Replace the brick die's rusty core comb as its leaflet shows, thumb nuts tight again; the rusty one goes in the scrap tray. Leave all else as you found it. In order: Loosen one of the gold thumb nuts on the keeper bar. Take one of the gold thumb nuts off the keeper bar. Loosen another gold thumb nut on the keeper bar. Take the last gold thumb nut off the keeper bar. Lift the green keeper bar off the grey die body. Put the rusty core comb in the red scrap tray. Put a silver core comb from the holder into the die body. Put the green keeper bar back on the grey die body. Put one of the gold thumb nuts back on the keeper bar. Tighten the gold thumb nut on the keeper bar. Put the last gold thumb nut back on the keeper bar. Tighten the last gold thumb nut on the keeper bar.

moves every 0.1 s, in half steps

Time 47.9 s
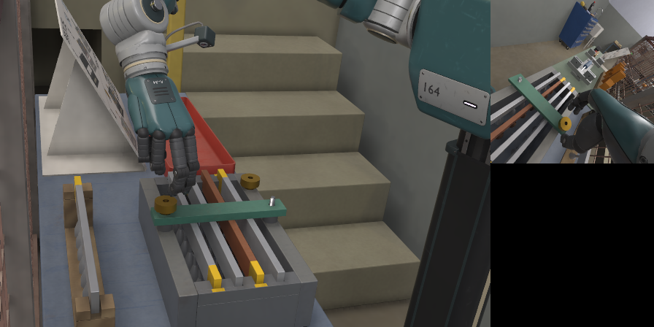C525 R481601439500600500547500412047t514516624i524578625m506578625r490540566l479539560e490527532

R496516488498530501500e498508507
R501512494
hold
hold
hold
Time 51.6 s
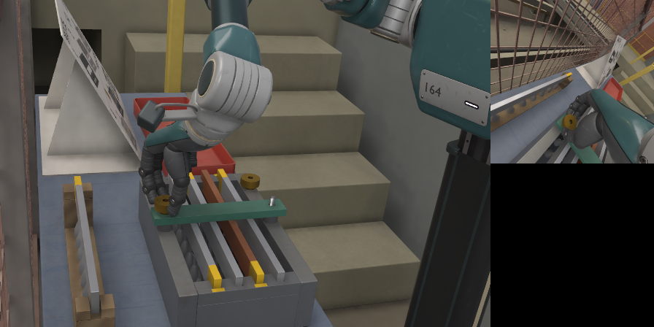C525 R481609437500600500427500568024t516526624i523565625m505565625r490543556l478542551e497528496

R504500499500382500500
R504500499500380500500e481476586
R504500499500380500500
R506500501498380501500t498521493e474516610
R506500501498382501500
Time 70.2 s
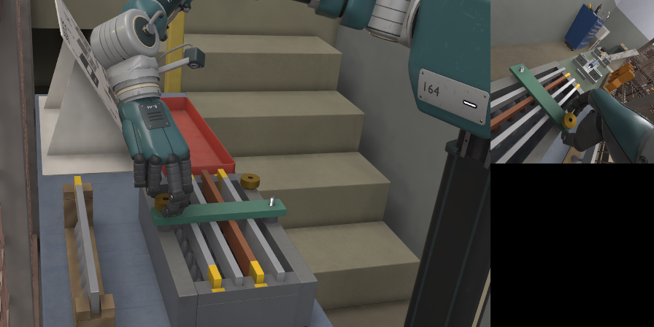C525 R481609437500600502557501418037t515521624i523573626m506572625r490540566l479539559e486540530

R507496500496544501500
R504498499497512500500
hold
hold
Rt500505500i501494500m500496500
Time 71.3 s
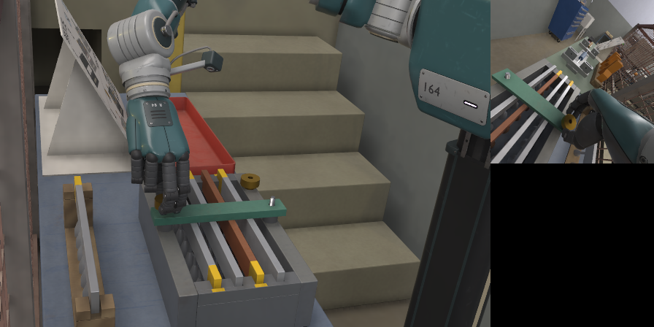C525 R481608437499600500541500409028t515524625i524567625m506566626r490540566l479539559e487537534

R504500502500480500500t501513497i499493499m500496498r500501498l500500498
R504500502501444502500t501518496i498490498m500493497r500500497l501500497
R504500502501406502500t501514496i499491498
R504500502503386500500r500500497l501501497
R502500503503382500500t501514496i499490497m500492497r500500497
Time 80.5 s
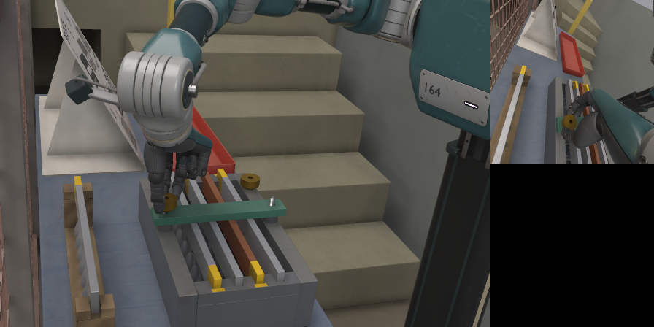C525 R481608437500600500508500600024t517527625i523565625m506566624r490541557l478541552e498539488

R503500500501384502500
R503500500500384503500e491456539
R503500500500382503500
R503500500500382500500
R503500500500386500500e477482577
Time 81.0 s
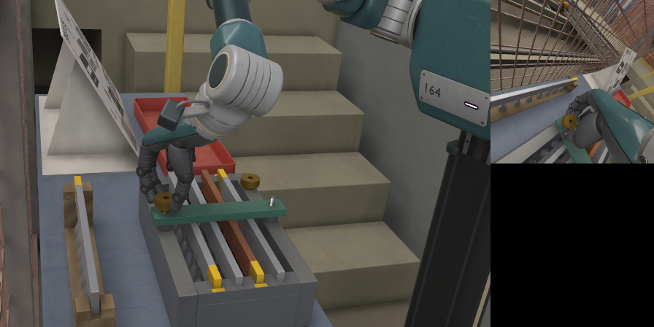C525 R481608437499600500422500563024t517527624i524565625m506566625r490542556l478542551e495529500

R504500502498404501500
R504498502498424501500
R503496500500436500500
R503494500498442501500t498523493r500501499
R503494500498448501500
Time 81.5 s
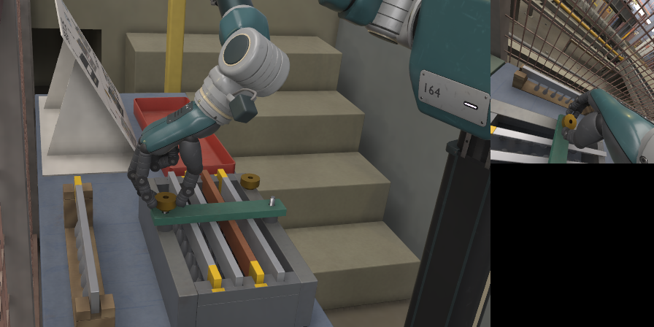C525 R481607437500600501401500486024t516527624i524565625m506566625r490542556l478542551e491527516

R503494500498454501500
R503496500498472501500
R503496500
hold
R503496500499500498500
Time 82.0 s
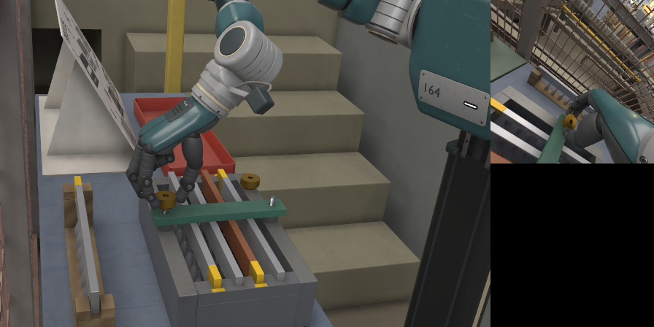C525 R481607437499600500407499464024t515528624i524565625m506567625r490543556l478542551e490527522

hold
Rt502522493
R503496500
R503486500
R502474503500506500500
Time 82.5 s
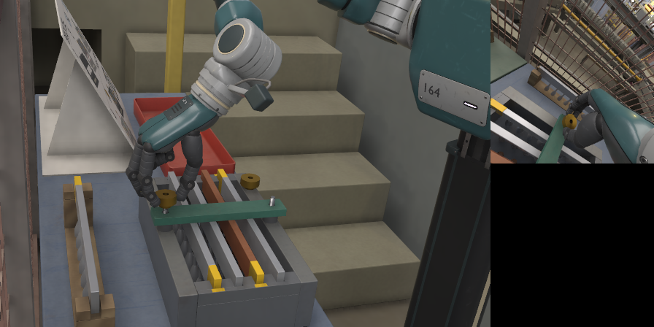C525 R481606437500600500407500464024t515528624i524565625m506567625r490543556l478542551e490526523

R497472517500530500500t502519494i498491497m500492497
R492480530500560500500t502515496i498492498m500493498e507484480
R490490540500584500500t502517495e507490465
R487498547500600500500t502519494i498490497m500491497e504500462
R485504553500606500500t502521493m500490496e503510463
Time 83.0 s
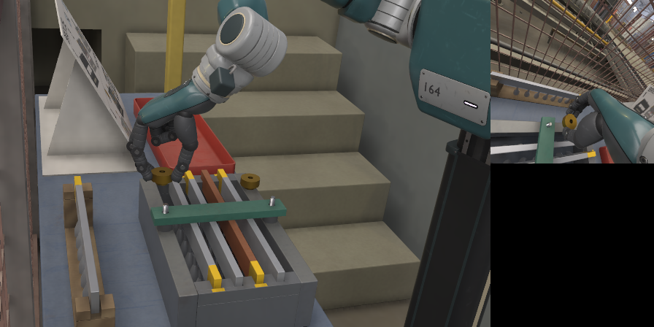C525 R478602446500600499402500522024t515528624i524566626m506568625r490543556l478542551e492524518

R484504556502608499500t502522493i498488496e500516470
R486504555502608499500e496522478
R486510552502604499500e494526485
R490534540502580499500
R494554526502554499500
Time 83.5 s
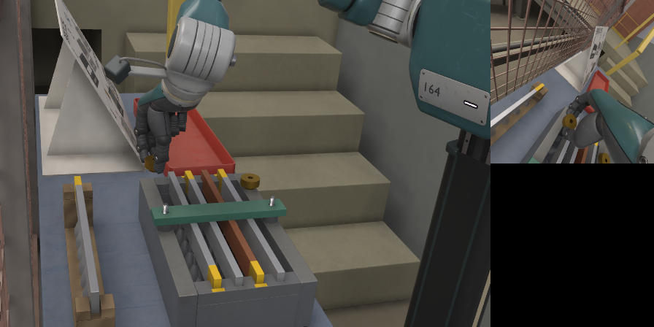C525 R473605459500600500458500591024t515528624i524566625m506567625r490543556l478542551e490529513

R499554513500528500500
R502540503
R503524500
R503514500
R503506500
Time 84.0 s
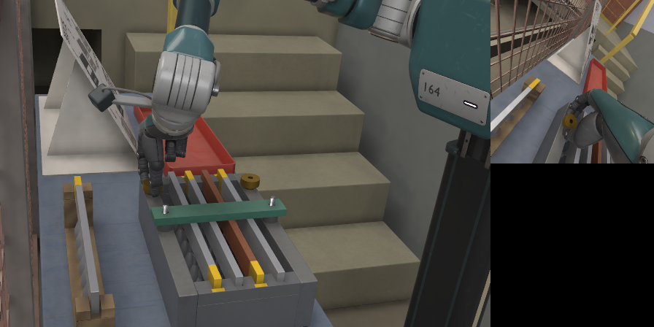C525 R473615461500600500469500595024t515528624i524566625m506567625r490543556l478542551e489535512

hold
hold
Rt501511497i499494498m500495498
R503500500500498500500t499500500i500499500m500499500
Rt500499500i500501500m500501500
R503496500500500500500t500499500i500502500m500502500
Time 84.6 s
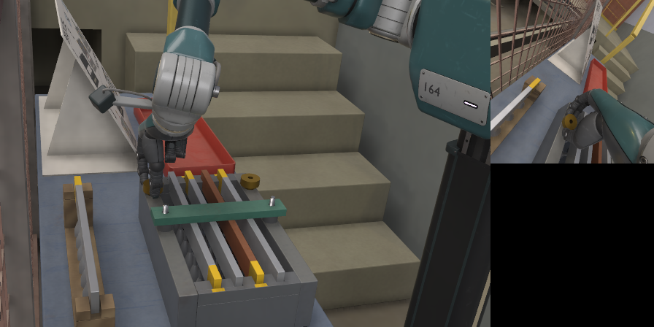C525 R473615461500600500468500595026t515526625i524566626m506568625r490543556l478542551e489535512

R504486499t500499500i500502500m500503500
R503468498t500498500i500503500m500503500
R511442495t500491500i500508500m500508500r500499504l500499503
R525426487t500491500i500509500m500508500r500499503
R554444468m500505500r500498507l501498506e519458469
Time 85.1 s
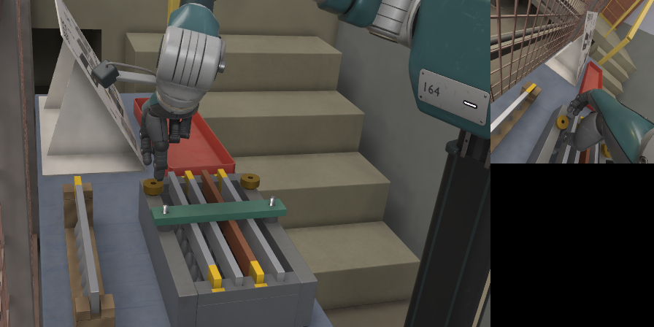C525 R474607460500600500469500595037t515521625i524573626m506574625r490542557l478541552e490530513

R579474449m500502500r500499504e528462443
R591494441i499501500r500500504l500500503e528480433
R588502443r500500502l500500502
R573514454r500500502l500500502
R557522466r500500502
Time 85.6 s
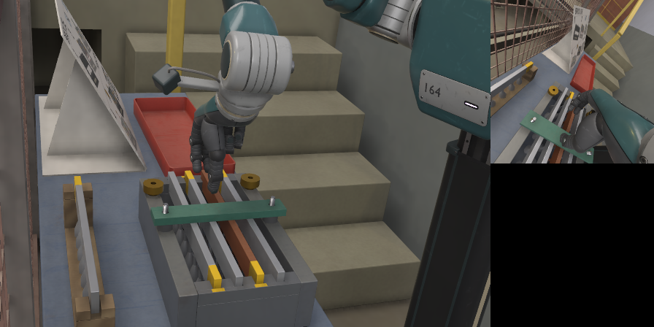C525 R496603446499600500469500595047t515516625i523578625m506578625r490541564l478540558e497525497

R533524481r500500502
R514522492l501500501
R504512499r500499501
R503504500
hold
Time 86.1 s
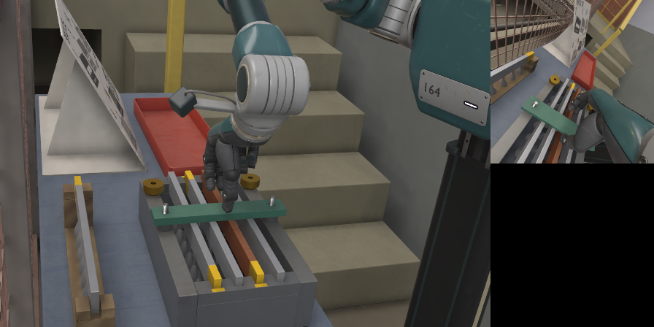C525 R500607444500600500469500595047t515516625i523578625m506578625r490540566l479539560e498528493

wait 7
R503498498
hold
hold
R503500500
R503502500t500503500i500497500m500498500
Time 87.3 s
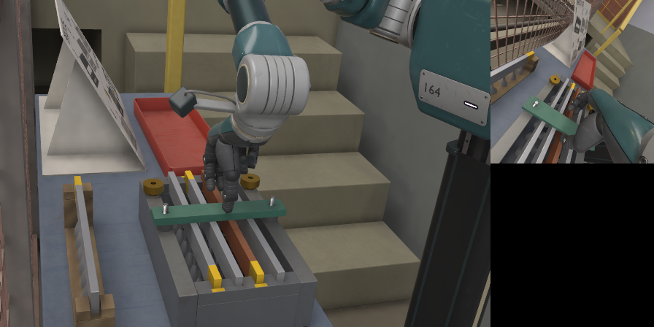C525 R500607443500600500469500595047t515516625i523578625m506578625r490540566l479539560e498528493

R502512499t500505500i500495500m500495500
R502522499i500495500
R500524497t500505500i500495500m500495500
R500520497t499504500i500495500m500495500
R503512498t499504500i500495500
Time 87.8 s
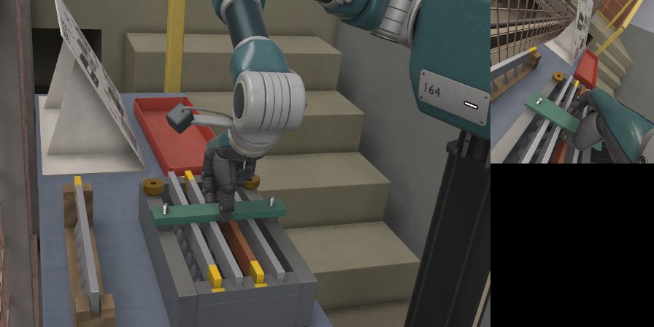C525 R500612443500600500469500595034t515522625i523571626m506571625r490540566l479539560e498531492

Rt500505500i500495500m500495500
R504500499t500505500i500500499m500501500
Rt500502500m500501500
Rt501511497i499493498m500495498r500500499l500500499
R503500500t502522493i499486497m499488496r500500497l500500497
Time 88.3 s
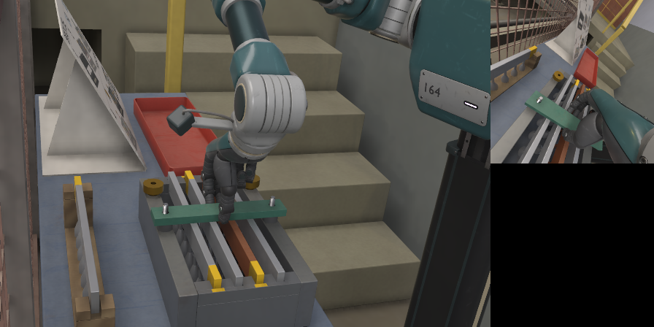C525 R500613443500600500469500595028t515527624i523570625m507570625r490540565l479539559e498532492

Rt503530489i498481496m499483494
R503498500r500500497
R503492500i498483495r500500497l501501498
R503484500t503530489l501501498
R503476500r500500497l501501498
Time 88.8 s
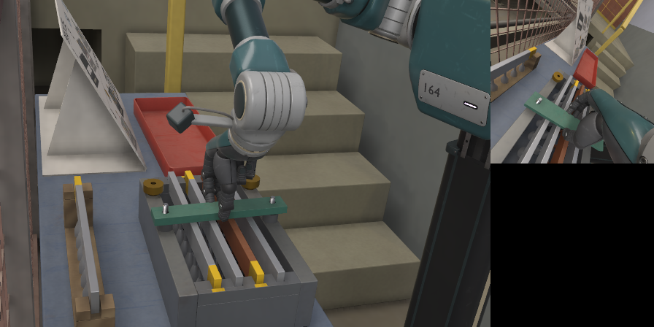C525 R500611443500600500469500595026t515527625i524567625m506568625r490540561l479540555e497531492

R503472500t503530488r500501497l500500498
R504472499
R503470498r500501497l500500498
R502474499
R503478500
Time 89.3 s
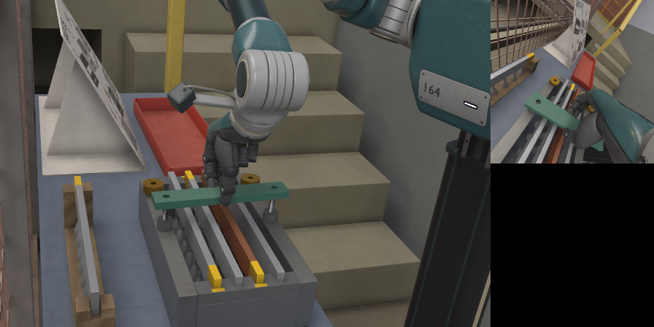C525 R500605443500600500469500595026t515527624i524568625m506568625r490541557l479541552e498528493

Rr500501499l500501498
hold
hold
Rt503530489r499501499
hold
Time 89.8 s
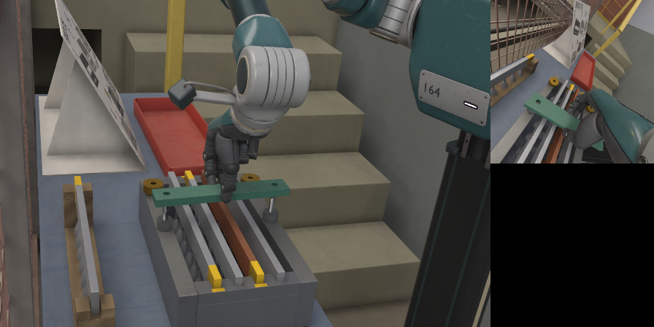C525 R500605443500600500469500595026t515527624i524568625m506568625r490542556l478541551e498527494

hold
R505494489501486502500
R505494476501468502500
R508496457500438500500
R508496440498414501500e518484477
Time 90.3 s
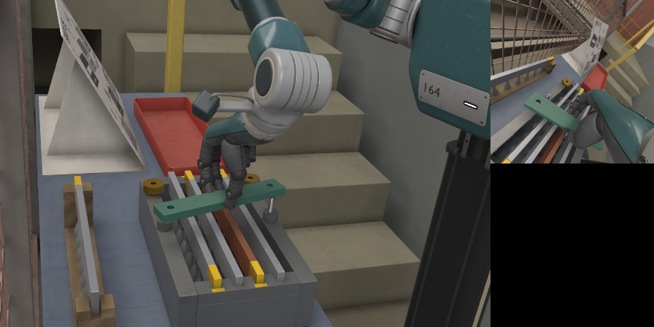C525 R500605436500600500440500580026t515527624i524567625m506568625r489543556l478542551e500527491

R510494429500398503500e519480481
R510494426500392503500e511482495
R510496426498388501500e502488506
R509496427498390501500e493494515
R507508438498406501500e489506515
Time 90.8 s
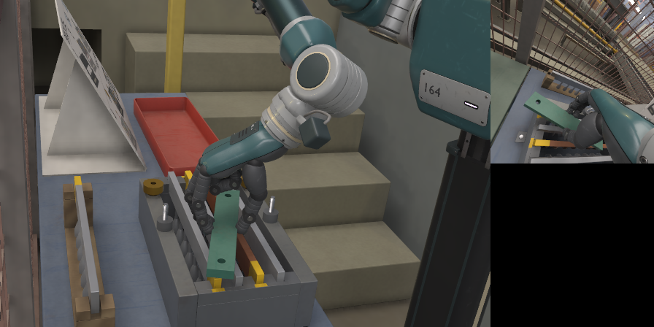C525 R502605417500600500400500494026t515527624i524567625m506568625r489543556l478542551e502523490

R506522451498430501500
R504530472497460500500e481536509
R503528490e480544507
R502520499e487534502
R501510502498500501500
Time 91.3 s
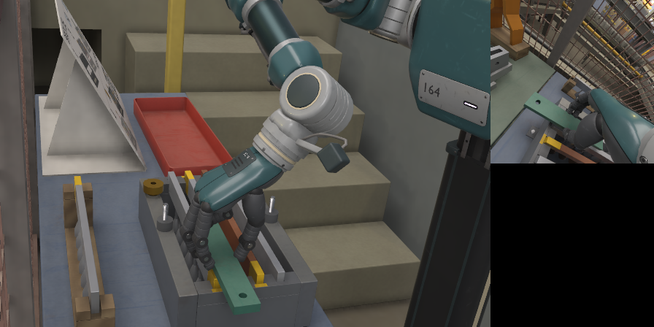C525 R503612412501600499405500469026t515527624i524567625m506568625r489543556l478542551e498530491

R503502500
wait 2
R503500500t502516496i499492498m500493498
Rt499500500i500499500m500499500
Rt500499500i500501500m500501500
R503498500t500499500i500502500m500502500
R503490500t500499500i500502500m500502500
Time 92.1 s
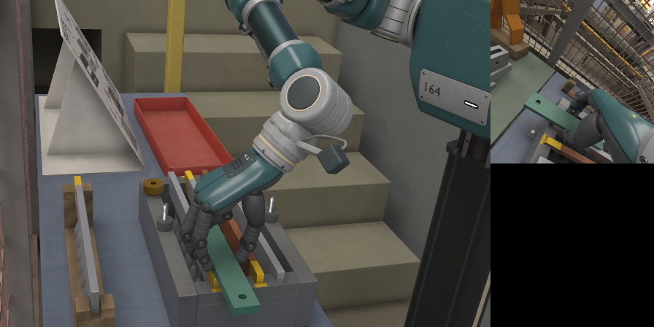C525 R503613412500600499405500469030t514524625i524569626m506570625r489543556l478542551e498531491

R503480500t500498500i500503500m500503500
R504478499t500492500i500506500m500506500r500500503l500499503
R504482499t500494500i500504500m500504500r500499504
R503490500t501496500m500502500r500498507l501498506
R502496499l501499503
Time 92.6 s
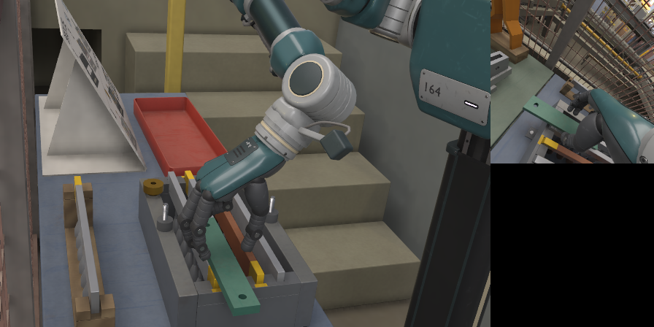C525 R503608412500600499405500469042t514518625i524575626m507575626r490541560l478540554e498528492

Rr500500504
Rt500501500r500500502l500500502
R503498500t500504500i500496500m500497500r500500503l500500504
R504488502t500509500i500490500m500491500
R503476508t500512500i500487500m500488500
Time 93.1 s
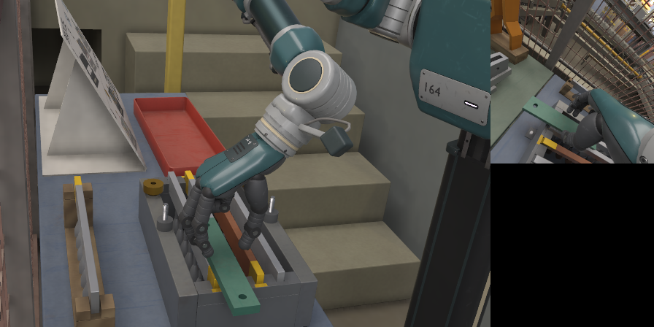C525 R503608412500600499405500469035t515522625i524571626m507572626r490541566l478539559e498528493

R504472529498500504500t500503499i499497499m500498499l501500500
R505476558498500507500t501513497i499493498m499494498r500500498l501500498
R506484582500500510500t500503500i500497500m500496500r500499500l501500500
R505494595500500510500t500502501m500496501
R506500597498500511500t499497501i500501500m500500501r500500501
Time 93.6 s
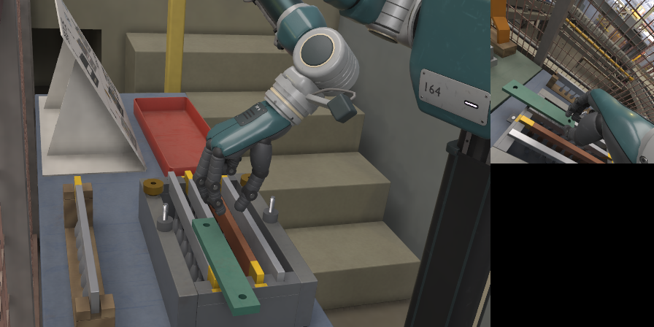C525 R503603431493600497405492469015t515531624i524561626m506562625r490540566l479539559e495522505

R506504590498500511500t501511497i499494498m500495498r500501499l500500499
R506520565t500501500i499500500m500499500r500501500l500499500
R504534539501500504500i500500501
R503534518r500500501l500500501
R504524505
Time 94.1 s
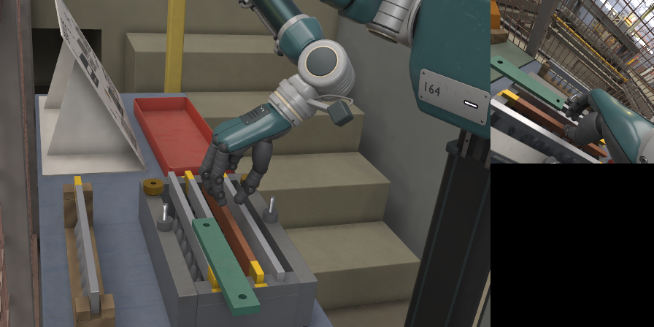C525 R503608444488599496406487469013t515533624i523561626m506561625r490541566l479539560e492524514

R503512500
hold
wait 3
R503498498
hold
hold
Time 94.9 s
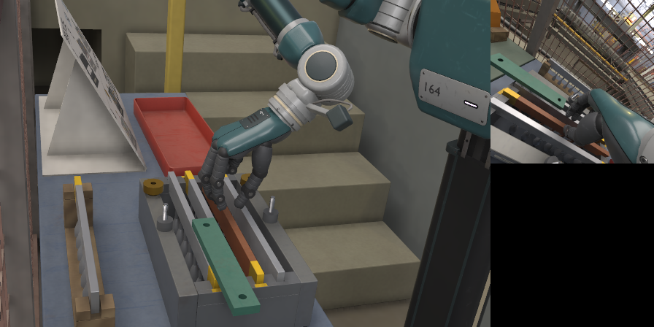C525 R503610444488599496406487469014t515532624i523561626m506561625r490541566l478539560e492525513

hold
R504508499e501500494
R504516499
R504520499
R503520500
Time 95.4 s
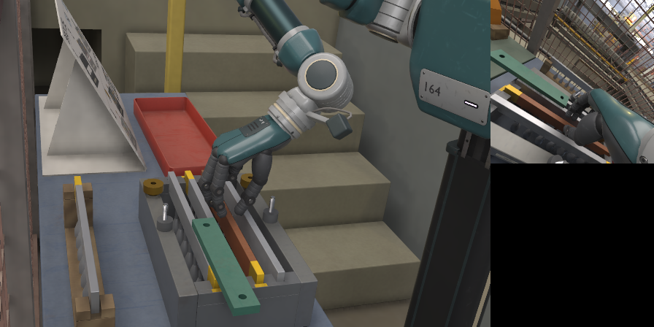C525 R504613444488599496406487469014t515532624i523561626m506561625r490541566l478539560e492526512

R503520500
R503516500
hold
hold
hold
R503506500t500503501i500494500m500496501
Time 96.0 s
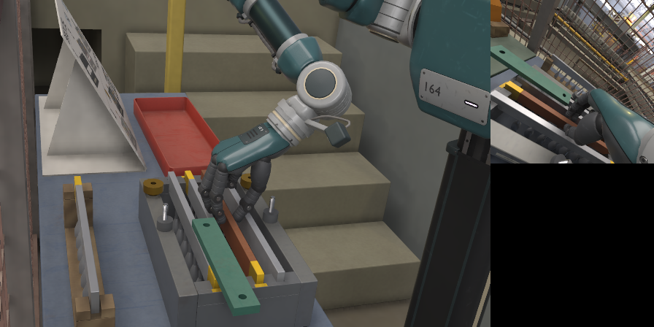C525 R504615444488599496406487469011t515534624i523561626m506560625r490541566l478539560e491528511

R503508500
Rt500499500i500493499m500496500
R504506499t500502499i500498499m500499500
R504508499t502521492i498490496m499492496r500500498l500500498
Rt505538481i496482492m499484491r500500497l501500497
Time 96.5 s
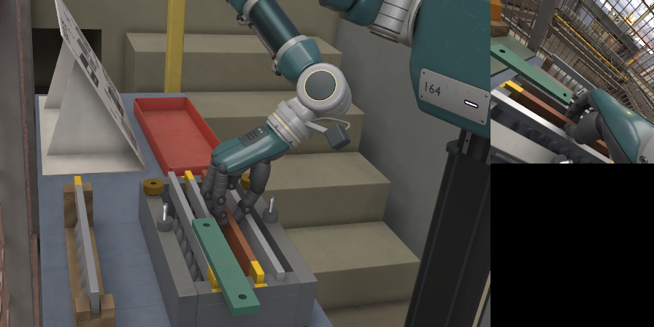C525 R504616444488599496406487469005t515536624i524556625m506556625r490541565l478539559e491529510

Rt508548469i494476487m498478486
Rt508546470r500500497l501501497
Ri494476487r500500497
Rt507545471l501500498
Rr500500497l500500498
hold
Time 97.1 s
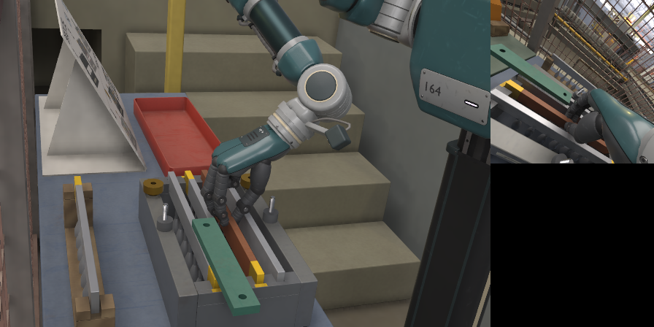C525 R504616444487599496406487469003t516538624i524556625m507556625r490540561l479540555e491529510

Ri494475487r500501497l500500498
hold
R502500499r500501497l500501498
R503494500
R503490500
R503484498r500501499l500501499
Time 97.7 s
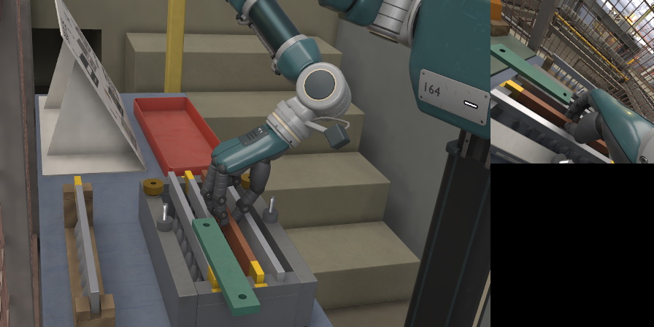C525 R504616444488599496406488469003t516538624i524556625m507556625r490542557l478541552e491529511

R504480499
R504478499
hold
R502484499
hold
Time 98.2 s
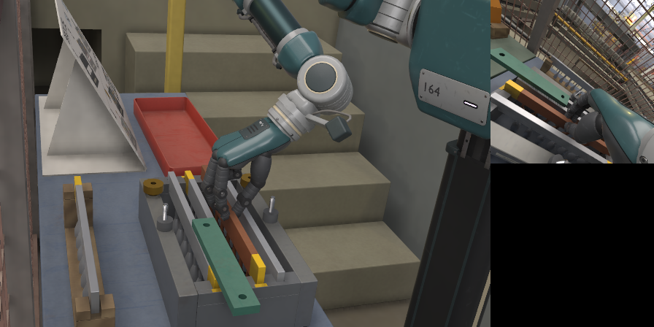C525 R504613444488599496406488469003t516538624i524556625m507556625r490542556l478542551e491527512

hold
R504482499
R504468499
R504452499
R504438502
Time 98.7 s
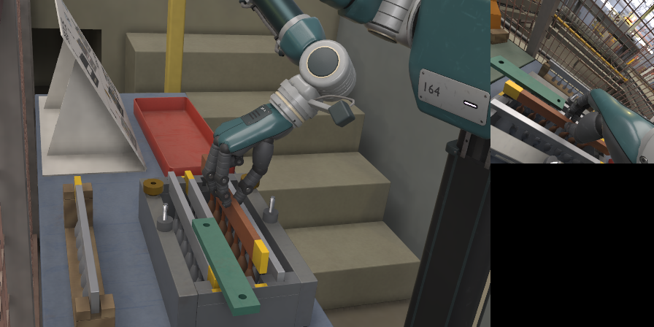C525 R504607444488599496406487469003t516538624i524556625m507556625r490542556l478542551e492524514

R503414500
R502400506e520448540
R488410531e514460569
R470434561e506480602
R455464585e501504620
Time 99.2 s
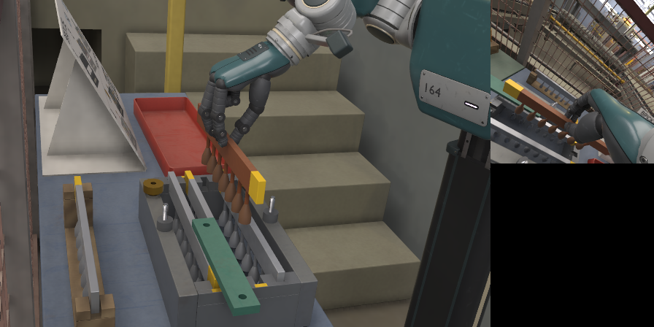C525 R500588450488599496406487469003t516538624i524555625m507556625r490542556l478542551e495514530

R451486595e502524632
R450494598e510538636
R450494598
R453494599e528580640
R453494601
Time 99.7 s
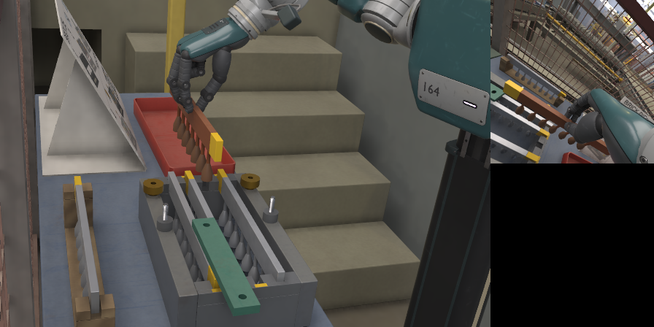C525 R485587479488599496406488469003t516537624i524555625m507556625r490542556l478542551e498526567

R457494603
R462494604
R472496607
R479496610
R487496611501498502500
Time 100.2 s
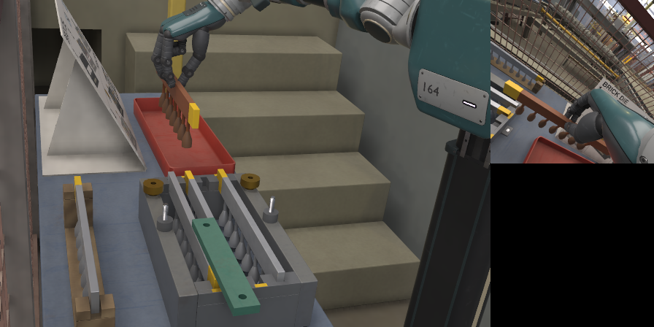C525 R475587508488599496406488469003t516537624i524555625m507556625r490542556l478542551e518554597

R494498611
R500498612500498500500
R504500611t508545471m497477485r499501500
R507502611501498502500
R507508609e599564507
